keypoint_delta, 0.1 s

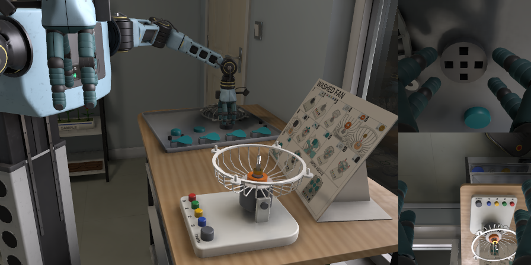R -173 112 487, 0 100 0, -25 0 97, 112, tips 19 -66 131, 19 66 131, -19 66 131, -19 -66 131. L 119 441 1364, 0 100 0, 16 0 -99, 54, tips 19 35 131, 19 -35 131, -19 -35 131, -19 35 131. Base. Camera 483, 0 34 94, 100 -1 0

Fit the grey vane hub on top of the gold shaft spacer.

R500500500i500500500 L500518500499500505501500496t500499500i500500500m500501500r500500500 B500500500
